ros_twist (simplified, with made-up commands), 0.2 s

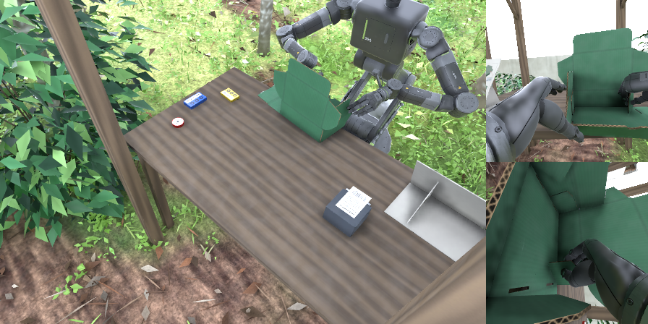R 628 -82 844, 60 -17 -78, 50 84 20, 0, tips 15 41 123, 22 54 125, 4 53 124, -13 53 121, -29 52 109. L 512 138 887, 68 -49 -54, -71 -28 -64, 96, tips 15 12 123, 21 -103 125, 4 -106 125, -13 -107 122, -28 -104 102. Base. Camera 1652 581 1898, -46 -44 -77, -69 73 -1

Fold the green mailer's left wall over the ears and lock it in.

right_twist: {linear: {x: 0.000, y: 0.002, z: -0.005}, angular: {x: 0.00, y: 0.00, z: 0.00}}
right_gripper: {position: 0.000}
right_thumb: {thumb_x: 0.000, thumb_y: 0.000, thumb_z: 0.000}
right_index: {index_x: 0.000, index_y: 0.000, index_z: 0.000}
right_middle: {middle_x: 0.000, middle_y: 0.000, middle_z: 0.000}
right_ring: {ring_x: 0.000, ring_y: 0.000, ring_z: 0.000}
right_little: {little_x: 0.000, little_y: 0.000, little_z: 0.000}
left_twist: {linear: {x: 0.000, y: 0.000, z: 0.000}, angular: {x: 0.00, y: 0.00, z: 0.00}}
left_gripper: {position: 0.096}
left_thumb: {thumb_x: 0.000, thumb_y: 0.000, thumb_z: 0.000}
left_index: {index_x: -0.001, index_y: 0.006, index_z: 0.003}
left_middle: {middle_x: 0.000, middle_y: 0.000, middle_z: 0.000}
left_ring: {ring_x: 0.000, ring_y: 0.000, ring_z: 0.000}
left_little: {little_x: 0.000, little_y: 0.000, little_z: 0.000}
cmd_vel: {linear: {x: 0.000, y: 0.000}, angular: {z: 0.00}}
